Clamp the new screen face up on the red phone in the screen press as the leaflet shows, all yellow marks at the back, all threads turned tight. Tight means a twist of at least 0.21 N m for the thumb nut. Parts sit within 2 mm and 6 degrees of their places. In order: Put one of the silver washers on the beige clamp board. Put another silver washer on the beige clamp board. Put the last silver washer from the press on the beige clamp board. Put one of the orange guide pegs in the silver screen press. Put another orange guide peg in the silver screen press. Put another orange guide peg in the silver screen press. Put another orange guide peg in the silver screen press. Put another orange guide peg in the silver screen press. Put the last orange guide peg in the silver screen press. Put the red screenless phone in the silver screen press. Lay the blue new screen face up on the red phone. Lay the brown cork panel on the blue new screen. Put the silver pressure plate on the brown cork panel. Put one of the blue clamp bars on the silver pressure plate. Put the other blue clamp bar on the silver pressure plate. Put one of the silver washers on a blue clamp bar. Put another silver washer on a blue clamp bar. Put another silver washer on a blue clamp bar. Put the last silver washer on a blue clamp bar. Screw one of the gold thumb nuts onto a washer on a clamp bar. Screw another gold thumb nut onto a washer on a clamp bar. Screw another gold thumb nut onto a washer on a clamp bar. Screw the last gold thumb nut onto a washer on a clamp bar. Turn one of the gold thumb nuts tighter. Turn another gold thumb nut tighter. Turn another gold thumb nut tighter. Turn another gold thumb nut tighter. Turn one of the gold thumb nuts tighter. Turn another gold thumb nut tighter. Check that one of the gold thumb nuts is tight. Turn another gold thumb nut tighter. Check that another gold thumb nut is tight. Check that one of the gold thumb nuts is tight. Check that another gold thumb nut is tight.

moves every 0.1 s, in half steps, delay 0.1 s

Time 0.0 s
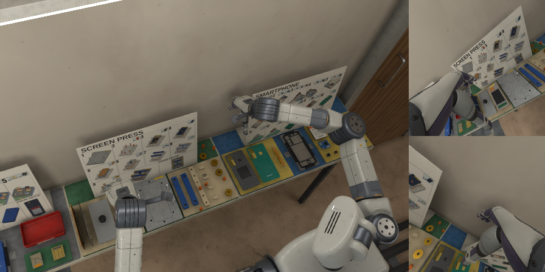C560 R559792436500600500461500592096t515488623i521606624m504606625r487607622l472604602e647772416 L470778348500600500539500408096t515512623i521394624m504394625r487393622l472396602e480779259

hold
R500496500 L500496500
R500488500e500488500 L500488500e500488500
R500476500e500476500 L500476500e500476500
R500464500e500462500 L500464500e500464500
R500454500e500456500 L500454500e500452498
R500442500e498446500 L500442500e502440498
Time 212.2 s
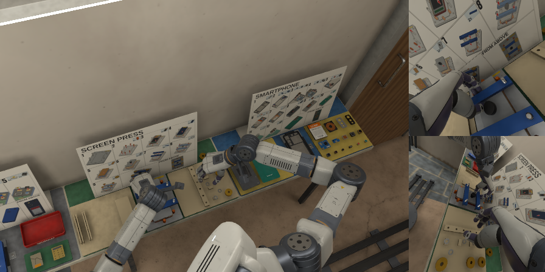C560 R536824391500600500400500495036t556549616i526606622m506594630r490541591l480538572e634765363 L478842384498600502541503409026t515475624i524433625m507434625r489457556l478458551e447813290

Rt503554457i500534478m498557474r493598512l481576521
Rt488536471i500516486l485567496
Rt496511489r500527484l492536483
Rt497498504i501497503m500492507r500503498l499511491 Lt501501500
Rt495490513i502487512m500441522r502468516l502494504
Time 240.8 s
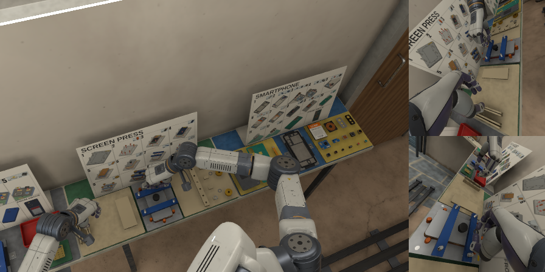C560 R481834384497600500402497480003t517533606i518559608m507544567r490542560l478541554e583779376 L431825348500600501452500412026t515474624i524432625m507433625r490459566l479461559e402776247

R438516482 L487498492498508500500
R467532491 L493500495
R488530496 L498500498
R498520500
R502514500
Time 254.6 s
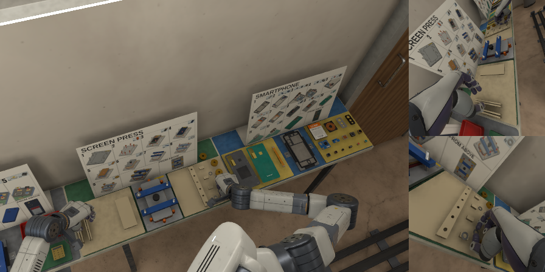C560 R548854391499600503469496595003t518533606i519559608m507543565r490541559l479540553e636786348 L429825346500600500447500415026t515474624i524432625m507433625r490459566l479461559e401775246

R471466491
R444472481
R416474468
R402474464e417552523
R395472463e405552525
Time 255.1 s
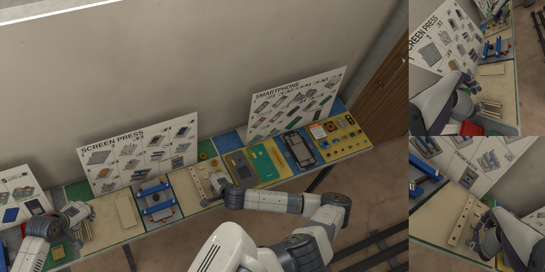C560 R536847386499600503469497595003t518533607i519558608m507544565r490542558l478541553e625793351 L429825346500600500447500415026t515474624i524432625m507433625r490459566l479461559e401775247

R395472463e399548522
R395472463e394544517
R395472461e388538514
R395472461e385532510
R397472463e386524506
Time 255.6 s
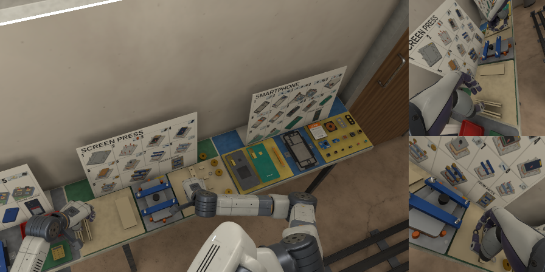C560 R511840377499600503469497595003t518533607i519558608m507544565r490542558l478541553e600803355 L429825346500600500447500415026t515474624i524432625m507433625r490459566l479461559e401775247

R395472463e382518503
R395472463e381510499
R395474461e383504495
R399478461e390500490
R424500471e419502485
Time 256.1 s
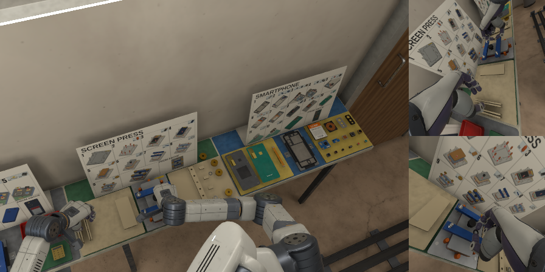C560 R486834368499600503469497595003t518533607i519558608m507544565r490542558l478541553e572806355 L429825346500600500447500415026t515474624i524432625m507433625r490459566l479461559e401775247

R452524482e456504483
R479534493
R494528497
R500518500
R500512500
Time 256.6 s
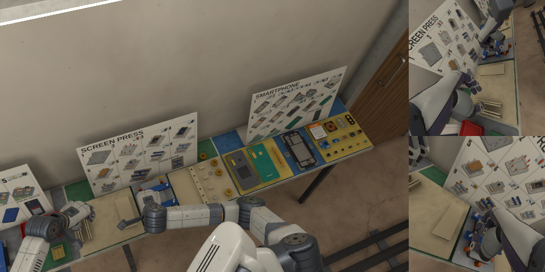C560 R477838364499600503469497595003t518533607i519558608m507544565r490542558l478541553e567807352 L429825346500600500447500415026t515474624i524432625m507433625r490459566l479461559e401775246

hold
hold
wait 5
R502500500
R502500500500500498500
R502504498
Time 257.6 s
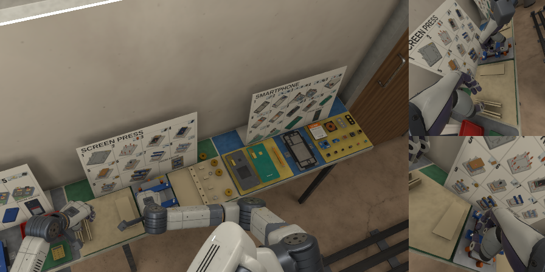C560 R477839364499600503469497595003t518533607i519558608m507544565r490542558l478541553e567807351 L429825346500600500447500415026t515474624i524432625m507433625r490459566l479461559e401775246

R500508498500500498500
R500512500
R500514500
R500514500
R500514500
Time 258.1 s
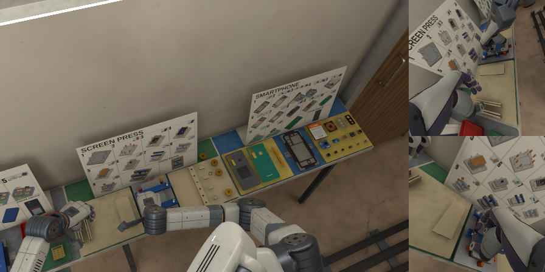C560 R478842364500600503469497595003t518533607i519558608m507544565r490542558l478541553e567808351 L429825346500600500447500415026t515474624i524432625m507433625r490459566l479461559e401775246

R500512500
R500510500
hold
hold
hold
